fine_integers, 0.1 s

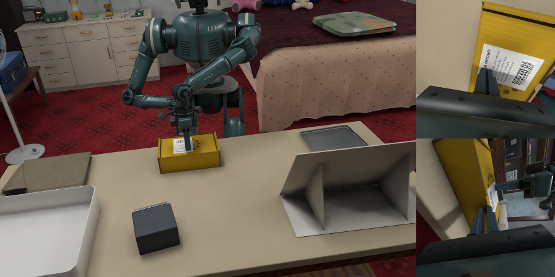R 469 -47 866, 95 21 -24, 23 5 97, 8. L 589 2 887, 21 4 -98, -95 -22 -21, 3. Base. Camera 1714 275 1593, -85 -15 -51, -12 99 -8
46942,-4679,86566,12573,15622,12302,810,58900,152,88741,-23244,18493,-2040,322,0,0,0

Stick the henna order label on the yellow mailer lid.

47021,-4708,86498,12589,15633,12274,900,56386,-508,88186,-23661,18841,-1373,703,-7,0,0
